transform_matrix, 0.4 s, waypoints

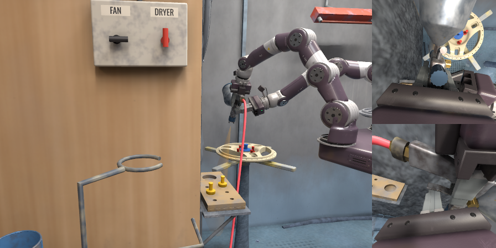R 509 259 270, 48 83 -28, 79 -27 55, 0. L 544 237 299, 39 -10 -92, -50 -86 -12, 27. Base. Camera -544 1225 473, 83 -52 -19, -53 -85 0
right matrix: -0.380 0.793 0.476 0.509 0.483 -0.269 0.833 0.259 0.789 0.546 -0.281 0.270; gripper: 0.000
left matrix: 0.774 -0.499 0.389 0.544 -0.504 -0.858 -0.097 0.237 0.382 -0.122 -0.916 0.299; gripper: 0.027
base: 0.000 0.000 0.000

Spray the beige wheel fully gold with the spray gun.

right matrix: -0.380 0.796 0.472 0.488 0.485 -0.263 0.834 0.245 0.788 0.546 -0.286 0.283
left matrix: 0.766 -0.486 0.421 0.533 -0.490 -0.865 -0.107 0.217 0.416 -0.124 -0.901 0.303; gripper: 0.000
base: 0.000 0.000 -0.001
